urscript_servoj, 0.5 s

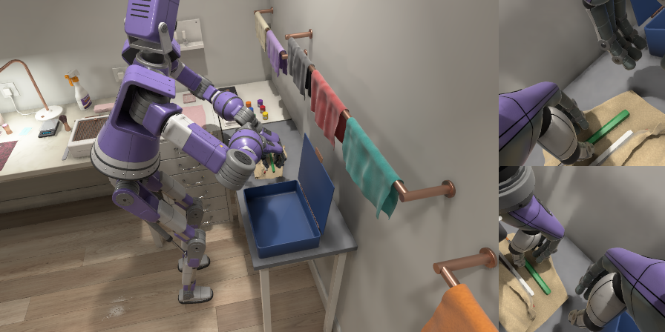R joints 81 40 -96 115 19 -65 77, 441 -57 813, 0 0 -100, 96 28 0, 24, tips 15 27 125, 21 66 126, 4 67 126, -13 67 122. L joints 52 32 -64 103 10 -64 56, 462 62 759, 0 -1 -100, -98 19 0, 21, tips 15 -29 125, 21 -65 125, 4 -65 125, -13 -65 122. Torso joints 459. Base. Camera 232 -1137 1757, 8 75 -65, 99 -16 -6
servoj([1.4075, 0.6934, -1.6763, 2.0015, 0.3301, -1.1263, 1.3355]) # right
rq_move(191) # right
set_thumb([0.015, 0.027, 0.125]) # right
set_index([0.021, 0.066, 0.126]) # right
set_middle([0.004, 0.067, 0.126]) # right
set_ring([-0.013, 0.067, 0.122]) # right
servoj([0.9030, 0.5611, -1.1251, 1.7901, 0.1775, -1.1186, 0.9785]) # left
rq_move(200) # left
set_thumb([0.015, -0.029, 0.125]) # left
set_index([0.021, -0.065, 0.125]) # left
set_middle([0.004, -0.065, 0.125]) # left
set_ring([-0.013, -0.065, 0.122]) # left
set_torso([0.459])
set_base([0.000, 0.000, 0.0000])

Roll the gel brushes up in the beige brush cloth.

servoj([1.3920, 0.6230, -1.7065, 1.9828, 0.2978, -1.1359, 1.3428]) # right
rq_move(190) # right
set_thumb([0.015, 0.028, 0.124]) # right
servoj([0.9033, 0.7611, -1.1175, 1.9317, 0.3160, -1.0152, 0.8508]) # left
set_thumb([0.015, -0.029, 0.124]) # left
set_middle([0.004, -0.064, 0.125]) # left
